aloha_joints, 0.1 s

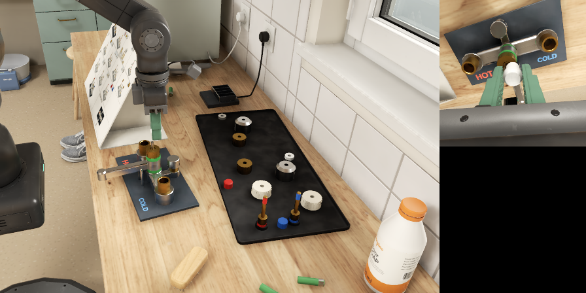R joints 7 23 101 0 55 0, 443 -113 158, 0 0 -100, -12 -99 0, 22. Torso joints 542. Base. Camera 299 -918 670, 29 78 -56, 95 -32 4
[0.123, 0.407, 1.766, -0.001, 0.966, 0.001, 0.20, 0.542, 0.000, 0.000, 0.000]

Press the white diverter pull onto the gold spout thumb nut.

[0.095, 0.383, 1.785, -0.002, 0.979, 0.004, 0.00, 0.542, 0.000, 0.000, 0.000]
